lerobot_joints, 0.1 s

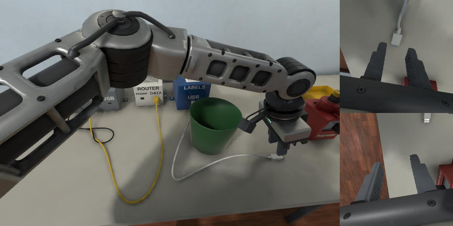R joints 127 66 -113 113 -73 94 -72, 381 -300 963, 0 0 -100, 90 45 0, 41. L joints 101 -13 -107 67 108 -57 1, 433 -205 863, 8 -33 -94, 97 25 0, 30. Torso joints 315. Base. Head 12 41. Camera 123 18 1196, 74 16 -65, 21 -98 0
{"right_j1.pos": 126.6, "right_j2.pos": 66.5, "right_j3.pos": -113.1, "right_j4.pos": 113.5, "right_j5.pos": -73.0, "right_j6.pos": 94.4, "right_j7.pos": -71.7, "right_grip.pos": 37, "left_j1.pos": 101.0, "left_j2.pos": -13.5, "left_j3.pos": -106.6, "left_j4.pos": 66.5, "left_j5.pos": 107.7, "left_j6.pos": -57.0, "left_j7.pos": 0.8, "left_grip.pos": 27, "t1.pos": 314.6, "forward.pos": 0.0, "left.pos": 0.0, "turn_left.pos": 0.0, "pan.pos": 12.1, "tilt.pos": 40.8}

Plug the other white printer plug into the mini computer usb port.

{"right_j1.pos": 126.6, "right_j2.pos": 66.5, "right_j3.pos": -113.1, "right_j4.pos": 113.5, "right_j5.pos": -73.0, "right_j6.pos": 94.4, "right_j7.pos": -71.8, "right_grip.pos": 37, "left_j1.pos": 97.2, "left_j2.pos": -15.8, "left_j3.pos": -108.0, "left_j4.pos": 62.7, "left_j5.pos": 105.9, "left_j6.pos": -55.6, "left_j7.pos": -0.3, "left_grip.pos": 24, "t1.pos": 314.6, "forward.pos": 0.0, "left.pos": 0.0, "turn_left.pos": 0.0, "pan.pos": 12.1, "tilt.pos": 40.9}
